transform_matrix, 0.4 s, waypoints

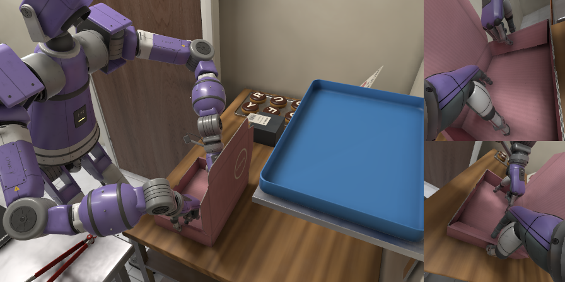R 467 -86 41, -1 -10 -99, 15 98 -10, 9, tips 16 27 123, 17 58 123, 7 43 68, -10 41 61. L 476 96 12, 1 0 -100, -66 75 -1, 71, tips 15 12 123, 15 -103 124, 6 -44 74, -10 -40 66. Base. Camera 847 -560 818, -39 68 -62, 88 47 -4
right matrix: -0.988 0.151 -0.013 0.467 0.152 0.983 -0.103 -0.086 -0.003 -0.103 -0.995 0.041; gripper: 0.009; thumb: 0.016 0.027 0.123; index: 0.017 0.058 0.123; middle: 0.007 0.043 0.068; ring: -0.010 0.041 0.061
left matrix: -0.751 -0.661 0.010 0.476 -0.661 0.751 -0.004 0.096 -0.004 -0.010 -1.000 0.012; gripper: 0.071; thumb: 0.015 0.012 0.123; index: 0.015 -0.103 0.124; middle: 0.006 -0.044 0.074; ring: -0.010 -0.040 0.066
base: 0.000 0.000 0.000

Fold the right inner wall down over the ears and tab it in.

right matrix: -0.988 0.153 -0.011 0.468 0.153 0.986 -0.070 -0.089 0.000 -0.070 -0.998 0.030; gripper: 0.000; thumb: 0.017 0.050 0.116; index: 0.017 0.052 0.120; middle: 0.007 0.044 0.068; ring: -0.010 0.041 0.060
left matrix: -0.753 -0.658 -0.002 0.475 -0.658 0.753 0.002 0.098 0.000 0.003 -1.000 0.004; gripper: 0.056; thumb: 0.016 0.000 0.127; index: 0.016 -0.092 0.127; ring: -0.010 -0.040 0.065
